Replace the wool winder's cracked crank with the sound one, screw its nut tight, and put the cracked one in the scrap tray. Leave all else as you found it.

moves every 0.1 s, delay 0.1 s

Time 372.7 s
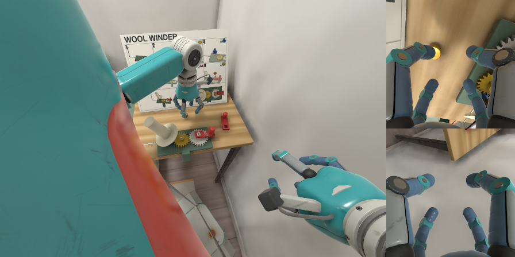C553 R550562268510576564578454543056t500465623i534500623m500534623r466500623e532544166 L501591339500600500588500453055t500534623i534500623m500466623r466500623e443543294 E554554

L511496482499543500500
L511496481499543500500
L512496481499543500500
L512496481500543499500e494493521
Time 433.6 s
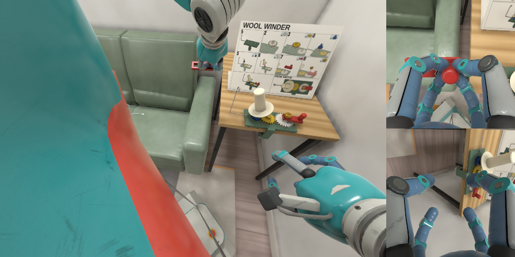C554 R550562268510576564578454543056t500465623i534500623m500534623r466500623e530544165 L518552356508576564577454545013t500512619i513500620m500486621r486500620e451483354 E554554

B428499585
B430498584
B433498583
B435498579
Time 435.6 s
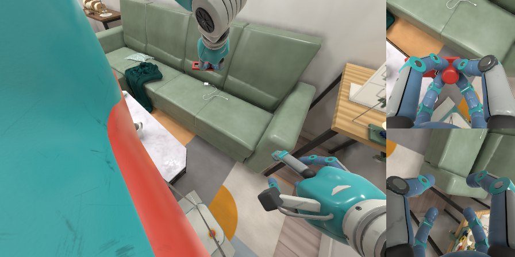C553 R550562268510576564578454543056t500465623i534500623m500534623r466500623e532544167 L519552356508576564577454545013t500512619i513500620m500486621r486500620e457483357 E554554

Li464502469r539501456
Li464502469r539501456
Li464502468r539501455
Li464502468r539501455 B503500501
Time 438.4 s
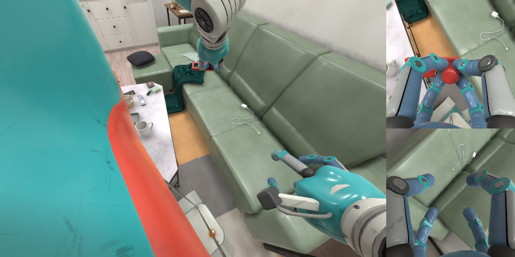C553 R550562268510576564578454543056t500465623i534500623m500534623r466500623e533544167 L518552356508576564577454545013t500512619i513500620m500486621r486500620e456483357 E554554

L500500498i464502469m501540457r539501453 B508514500
R499500497 Li464502469m501540457r539501453
Li464502469m501540457r539501453
Li464502469m501540457r539501453
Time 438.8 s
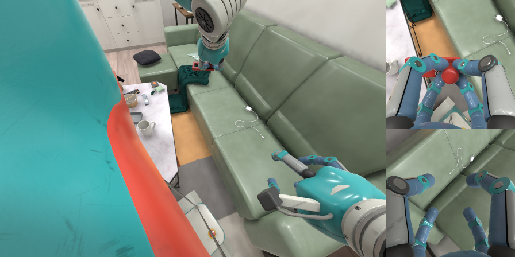C553 R550562268510576564578454543056t500465623i534500623m500534623r466500623e532544166 L518552356508576564577454545013t500512619i513500620m500486621r486500619e457483357 E554554

L500501500i464502469m501540457r539501453
Li464502469m501540457r539501453
Li464502469m501540457r539501453
Li464502470m501540457r539501453
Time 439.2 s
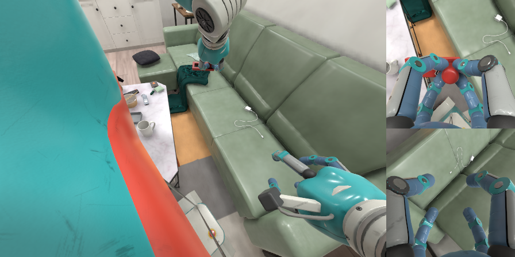C553 R550562268510576564578454543056t500465623i534500623m500534623r466500623e532544166 L519552356508576564577454545013t500512619i513500620m500486621r486500619e457483357 E554554

Li464502470m501540457r539501453
Li464502470m501540457r539501453
Li464502469m501540457r539501453
L499504506500499497500i464502469m501540457r539501453 B500500500
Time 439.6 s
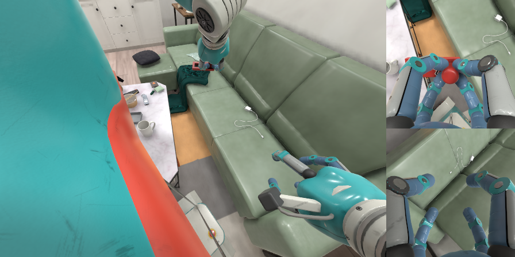C553 R550562268510576564578454543056t500465623i534500623m500534623r466500623e532544166 L519552356508576564577454545013t500512619i513500620m500486621r486500619e457483357 E554554

L497510517501496492500i464502470m501540458r539501453
L492515529501493487500i464502470m501540458r539501453
L493520541501492482500i464502470m501540458r539501453
L490522547501493481500i464502469m501540457r539501453
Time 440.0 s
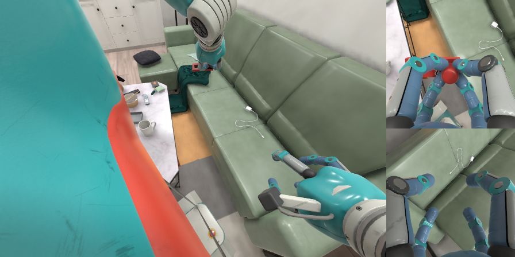C553 R550562268510576564578454543056t500465623i534500623m500534623r466500623e532544167 L518556365515574565566444549013t500512619i513500620m500486621r487500619e450484357 E554554

L483520546501494482500i464502469m501540457r539502453
L476517543500496484500i464502469m501540457r539502453
L471516541500498486500i464502469m501540457r539502452
L467515539500499489500i464502469m501540457r539502452
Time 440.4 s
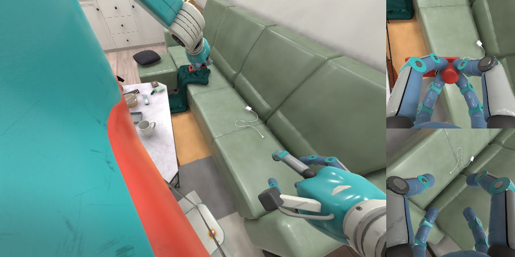C553 R550562268510576564578454543056t500465623i534500623m500534623r466500623e532544166 L510565385528569567546429554013t500512619i513500620m500486621r487500619e436484355 E554554

L462514536498500492500i464503469m501540457r539502452
R500501499 L458512532497501494500i464503469m501540457r539502452
L455511526497501496500i464503469m501540457r539502452
L453510522496502498500i464503469m501540457r539502452
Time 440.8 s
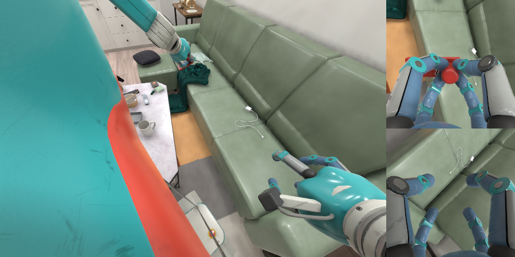C553 R550562267510576564578454543056t500465623i534500623m500534623r466500623e532544166 L493570400535567565538426556013t500512619i513500620m500486621r487500619e425481352 E554554

L451509519494502500500i464503469m501540457r539502452
L449507515493501503500i464503469m501540457r539502452
L448506512493500504500i464503469m501540457r539502452
L448505509493500505500i464503469m501540457r539502452
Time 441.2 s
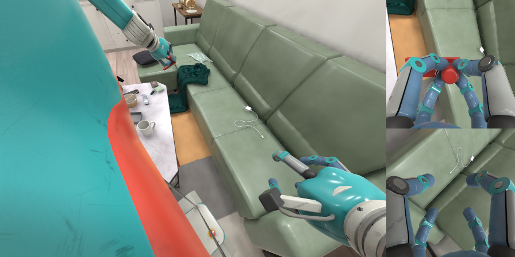C553 R550562267510576564578454543056t500465623i534500623m500534623r466500623e532544166 L472574408535574558540432562013t500512619i513500620m500486621r487500619e418476350 E554554

R499501500 L447504507493499506500i464503469m501539457r538502452
L446501505493498507500i464503469m501539457r538502452
L447500503492498508500i464503469m501539457r538502452
R500501500 L447498502492498508500i464503469m501539458r538502452
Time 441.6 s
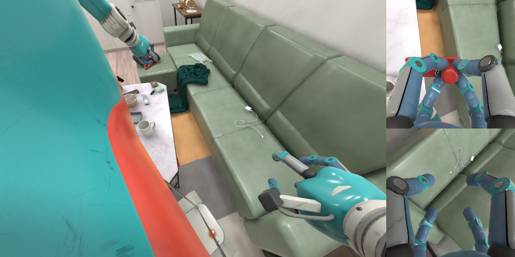C553 R550562268510576564578454543056t500465623i534500623m500534623r466500623e532544166 L448575410527583550544444570013t500512619i513500620m500486621r487500619e414471349 E554554

L448496501492497509500i464503469m501539458r538502452
L448495499492496510500i464503469m501539458r538502452
L448493498493495510500i464503469m501539458r538502452
L448491497493494510500i464503469m501539458r538502452
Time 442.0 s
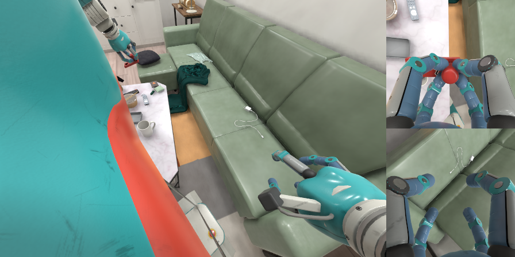C553 R550562268510576564578454543056t500465623i534500623m500534623r466500623e532544166 L425573410513591540548459578013t500512619i513500620m500486621r487500619e415464349 E554554

L449489496493494510500i464503469m501539458r538502452
L449488496493494510500i464503469m501539458r538502452
L452488495493494510500i464503469m501539458r538502452
L460490496494495509500i464503469m501539458r538502452
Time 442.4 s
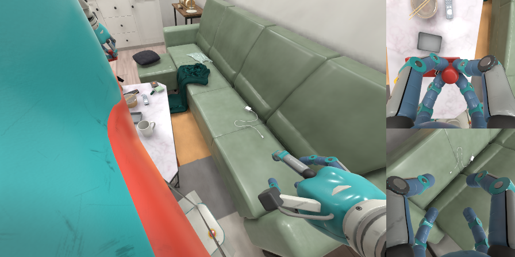C553 R550562268510576564578454543056t500465623i534500623m500534623r466500623e532544166 L403568409496595531545474585013t500512619i513500620m500486621r487500619e416460350 E554554

L471493497496497507500i464503469m501539458r538502452
L483496498498498504500i464503469m501539458r538502452
L492499500i464503469m502539458r538502452
Lt501473478i464503469m502539458r538502452
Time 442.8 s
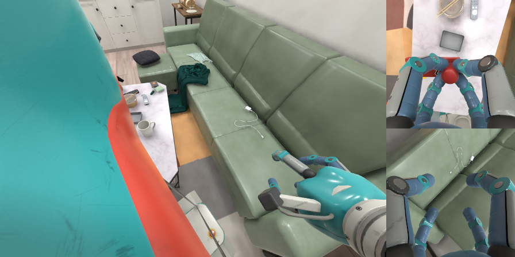C553 R550562268510576564578454543056t500465623i534500623m500534623r466500623e532544166 L392565407487596526543482588013t500512619i513500620m500486621r487500619e416460350 E554554

L500502500t501473478i464503469m502539458r538502452
Lt501473478i464503469m502539458r538502452
R500502500 Lt501473478i464503469m502539458r538502452
R500504500e499503501 L500504500t501473478i464503469m502539458r538502452e497501498
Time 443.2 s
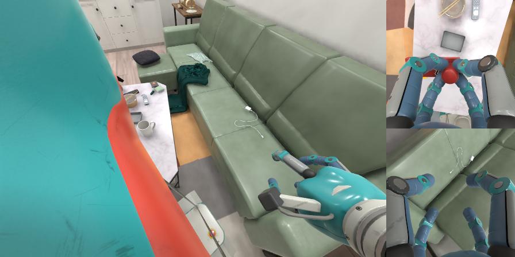C553 R550562268510576564578454543056t500465623i534500623m500534623r466500623e532544166 L392565407487596526543482588013t500512619i513500620m500486621r487500619e416460350 E554554

R500507499e497507501 L500508500t501473478i464503469m502539458r538502452e496505498
R500511499e496510501 L499511500t501473478i464503469m502539458r538502452e497508498
R499514500e497513502 L499513500t501473478i464503469m502539458r538502452e498511499
R499517500e497516502 L499516500t501473478i464503469m502539458r538502452e498514499
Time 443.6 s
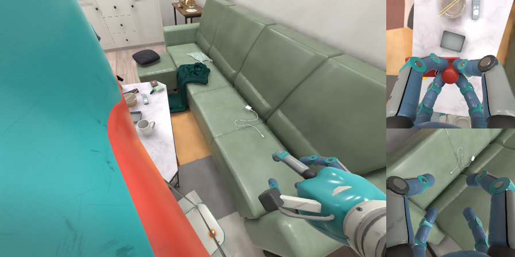C553 R550562267510576564578454543056t500465623i534500623m500534623r466500623e531545166 L392565407487596526543482588013t500512619i513500620m500486621r487500619e415461349 E554554

R500520500e497519502 L499520500t501473478i464503469m502539458r538502452e497517498
R500522500e498520501 L499523500t501473478i464503469m502539458r538502452e497520499
R500526500e498520500 L499526500t501473478i464503469m502539458r538502452e499523499
R500526500e497520500 L500525500t501473478i464503469m502539458r538502452e499522500
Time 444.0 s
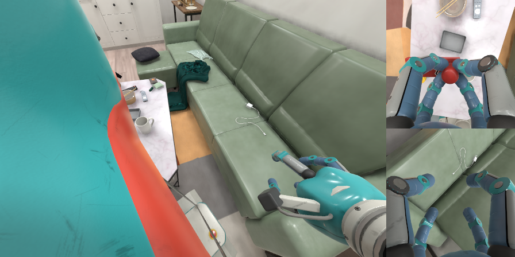C553 R550563268510576564578454543056t500465623i534500623m500534623r466500623e530545166 L392566407487596526543482588013t500512619i513500620m500486621r487500619e414462349 E554554

R500524500e498520500 L500523500t501473478i464503469m502539458r538502452e499521499
R500521500e499520501 L500521500t501473478i464503469m502539459r538502452e499519499
R500520499e499520501 L500521500t501473478i464503469m502539459r538502452e499518499
R499520499e498520501 L499521500t501473478i464503469m502539459r538502452e498518499
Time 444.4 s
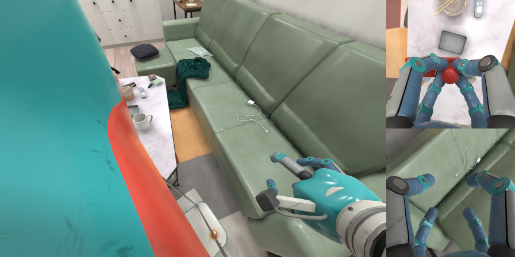C553 R550564268510576564578454543056t500465623i534500623m500534623r466500623e529545166 L392567407487596526543482588013t500512619i513500620m500486621r487500619e414463349 E554554

R499521500e498520501 L499521500t501473478i464503469m502539459r538502452e499518499
R500521500e499520502 L500520500t501473478i464503469m502539459r538502452e499517499
R500521500e499520501 L500521500t501473478i464503469m502539459r538502452e499518499
R500521500e499520501 L499521500t501473478i464503469m502539459r538502452e499518499
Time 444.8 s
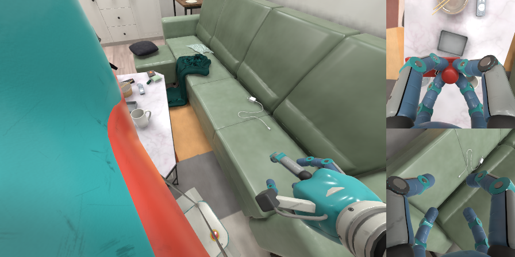C553 R550564267510576564578454543056t500465623i534500623m500534623r466500623e528545166 L392567407487596526543482588013t500512619i513500620m500486621r487500619e414462349 E554554

R500521500e499520502 L499520500t501473478i464503469m502539459r538502452e499517499
R500522500e498520501 L500521500t501473478i464503469m502539459r538502452e499518500
R500521499e498520501 L500522500t501473478i464503469m502539459r538502452e500519500
R500521499e499520501 L500521500t501473478i464503469m502539459r538502452e500518500
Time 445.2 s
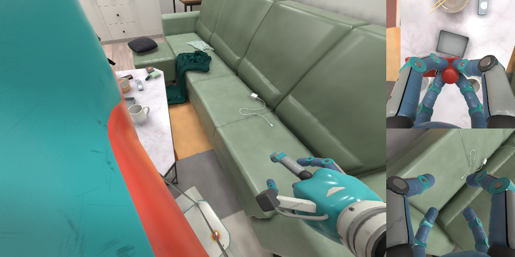C553 R550564267510576564578454543056t500465623i534500623m500534623r466500623e527545167 L392567407487596526543482588013t500512619i513500620m500486621r487500619e414463349 E554554

R500520500e499520502 L499520500t501473478i464503469m502539459r538502452e499517499
R500520500e499520502 L499520500t501473478i464503469m502539459r538502452e499517499
R500522500e499520501 L500522500t501473478i464503469m502539459r538502452e500519500
R500523500e499520501 L500522500t501473478i464503469m502539459r538502452e500519500
